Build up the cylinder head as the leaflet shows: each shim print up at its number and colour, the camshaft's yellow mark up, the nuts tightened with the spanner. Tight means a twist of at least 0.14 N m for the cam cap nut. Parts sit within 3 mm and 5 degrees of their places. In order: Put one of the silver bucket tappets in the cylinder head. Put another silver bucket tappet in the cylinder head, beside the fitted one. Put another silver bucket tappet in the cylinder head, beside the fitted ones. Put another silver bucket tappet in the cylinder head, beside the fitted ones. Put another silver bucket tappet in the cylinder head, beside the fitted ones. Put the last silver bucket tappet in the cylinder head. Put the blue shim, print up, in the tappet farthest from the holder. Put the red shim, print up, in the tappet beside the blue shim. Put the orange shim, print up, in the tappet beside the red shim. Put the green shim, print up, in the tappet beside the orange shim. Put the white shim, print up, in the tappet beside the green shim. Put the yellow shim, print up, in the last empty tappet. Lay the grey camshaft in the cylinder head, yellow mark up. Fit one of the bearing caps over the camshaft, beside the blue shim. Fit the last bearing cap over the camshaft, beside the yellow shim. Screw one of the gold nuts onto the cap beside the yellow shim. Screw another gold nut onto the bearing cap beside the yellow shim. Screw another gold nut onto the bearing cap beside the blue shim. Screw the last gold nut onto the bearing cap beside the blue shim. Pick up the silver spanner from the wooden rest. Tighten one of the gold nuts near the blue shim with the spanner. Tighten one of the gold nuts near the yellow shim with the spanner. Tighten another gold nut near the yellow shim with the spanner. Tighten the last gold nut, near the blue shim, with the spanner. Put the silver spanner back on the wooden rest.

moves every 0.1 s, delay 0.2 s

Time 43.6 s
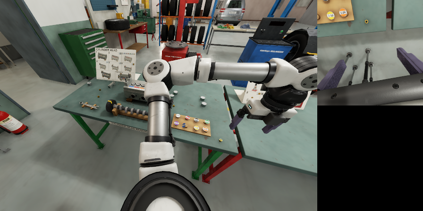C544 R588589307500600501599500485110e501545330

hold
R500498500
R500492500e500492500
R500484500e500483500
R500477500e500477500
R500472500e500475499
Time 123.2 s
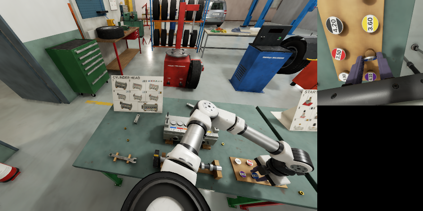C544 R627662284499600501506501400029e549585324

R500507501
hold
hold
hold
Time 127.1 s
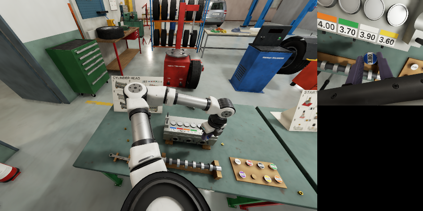C544 R566636326499600499592501539028e476567332

R458495528500463501500
R458497528500463501500
R458497528500463500500
R458498528500464500500
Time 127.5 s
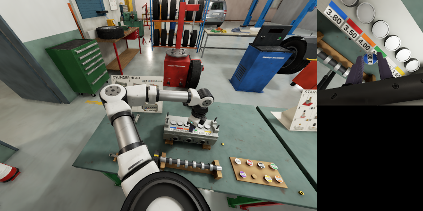C544 R546632339500600499554501584028e456564322

R463501525500468501500
R470505520500473501500
R480508513500482500500
R489508507500491500500
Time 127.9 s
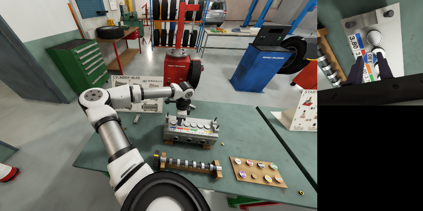C544 R532632349500600498512501599028e448563316

R496505503501497500500
hold
hold
hold
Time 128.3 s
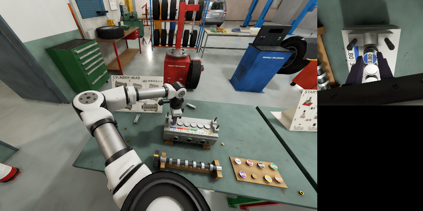C544 R526635353500600499494501600028e444564313

R500504501501500501500
R500507501
R501506501
R500503500
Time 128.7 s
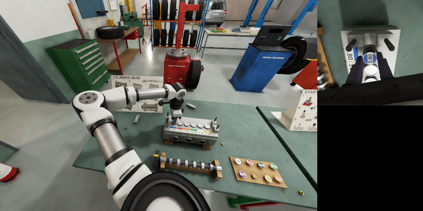C544 R526636353500600500494500600028e445564313

R500503500
R500504500
R500504500
R500503500
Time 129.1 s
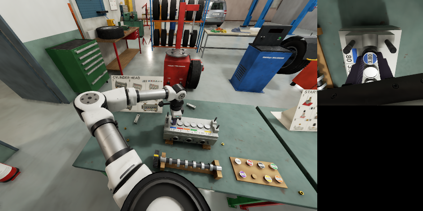C544 R526638353500600500494500600028e445565314

hold
hold
R500502500500500500512
hold
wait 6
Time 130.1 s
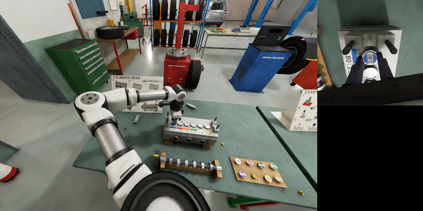C544 R526638353500600501494499600028e445565314

hold
hold
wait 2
R501493500
R503485498500500500510
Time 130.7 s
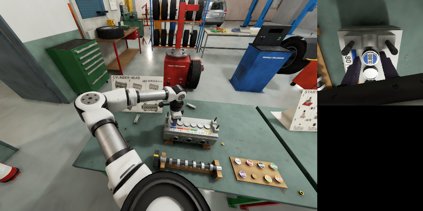C544 R526638353500600501494499600040e445565314

R511479494500501500500
R521479490
R534482484500502500500
R544485479500503500500
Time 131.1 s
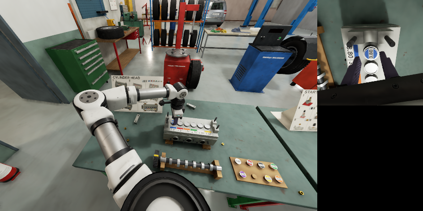C544 R528633352500600501494499600040e446563314

R550487476500503500500
R551488475500503500500
R551488475500503500500
R551488475500503500500
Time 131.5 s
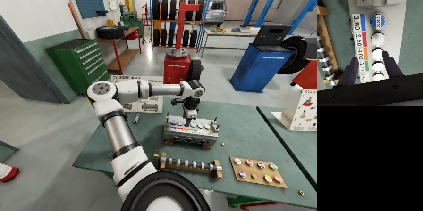C544 R545626344500600501498499600050e457558321

R552488475500503500500
R552489475500503500500
R551495476
R549502477500502500500
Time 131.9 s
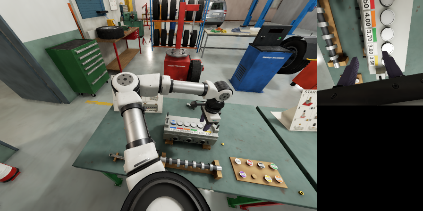C544 R569621332499600501503499600050e481554330

R547513477500503500500
R545523478500503499500
R543530479500503499500
R542532480
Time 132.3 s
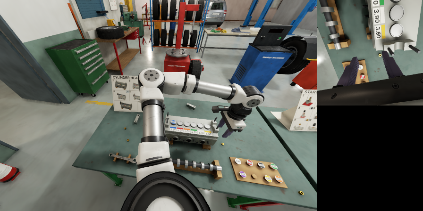C544 R589623322499600501506499600050e502556333

R543533479500502499500
R543534479500503499500
R543534479501503500500
R543533480501503500500
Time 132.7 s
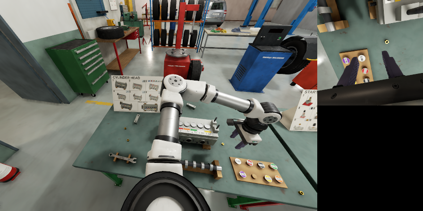C544 R607637313499600501510499600050e522564333

R541532480
R538531482500502499500
R530526486
R521519491500501499500
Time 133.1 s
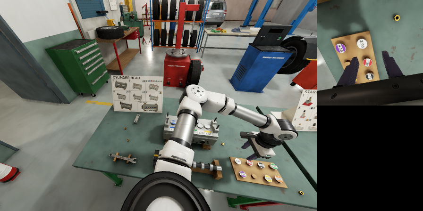C544 R622649305499600501513499599050e537570330

R511510496
hold
hold
hold
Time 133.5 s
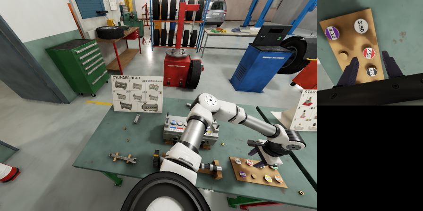C544 R631657300499600501514499599050e547576325

R500502500500507500492
R500505499500514500500
R499508498500519500500
R499510498500521500500
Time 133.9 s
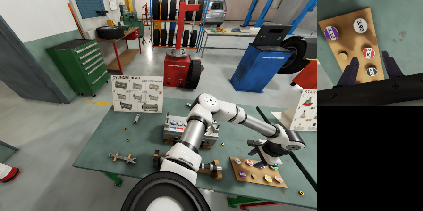C544 R632658300500600501521499598050e547577325

R499511499500519499500
R500511499500515499500
R500510499500509500500
R500508500
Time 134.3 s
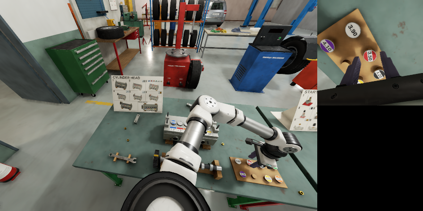C544 R631662300500600501547499588042e547579325

hold
R500501500
hold
hold
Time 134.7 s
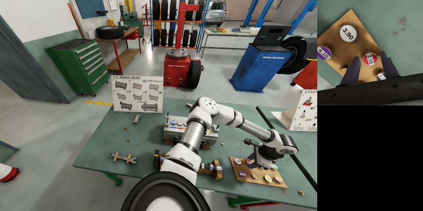C544 R631665300500600501551499586042e547581325

R500500500500500500460
R500500500500500500460
R500500500500500500460
hold
R500500500500500500464
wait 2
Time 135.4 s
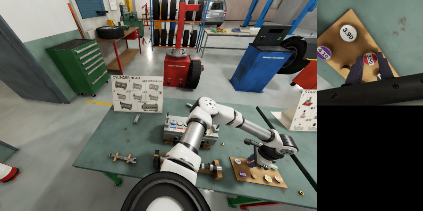C544 R631665300500600501551499586029e547581325

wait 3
R498493501
R495485503500499500500
R488477507
R479473511500498500500
R471469516500496500500
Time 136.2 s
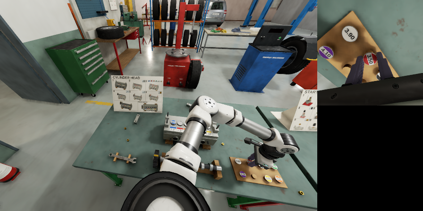C544 R630661300500600501551499586029e544577327

R464468519500496500500
R462468520500496501500e456482513
R461469520499496501500
R461469521499495501500
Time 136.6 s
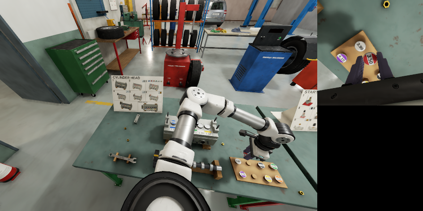C544 R619650306501600502547498588029e533570331

R461468521500495501500
R461468521500496501500
R460469521500496500500
R459473521499496500500
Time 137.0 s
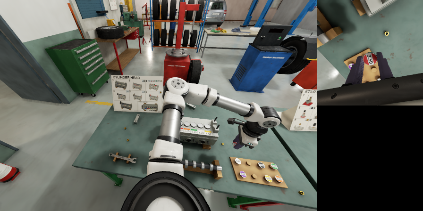C544 R603636315500600501541499591029e515562334

R458478522500495501500
R457487523500495501500
R455496524500495501500
R454504525499495500500
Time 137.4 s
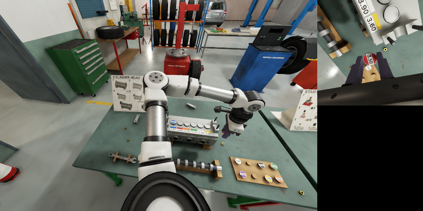C544 R584624326500600502535498594029e491555332

R453508526500495500500
R453509525500495500500
R453509525500495501500
R453510525500494501500
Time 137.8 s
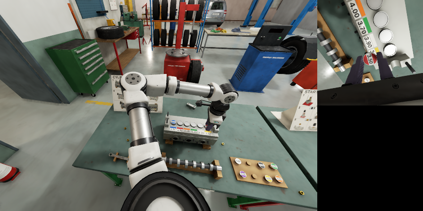C544 R567625335500600501529499596029e476556329

R453510525500494500500
R458511522500495500500
R465512519500497500500
R476512513500498501500
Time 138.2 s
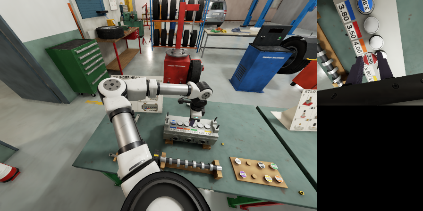C544 R545629347500600501520499598029e457559321

R486510507
R495506503
hold
R500500500
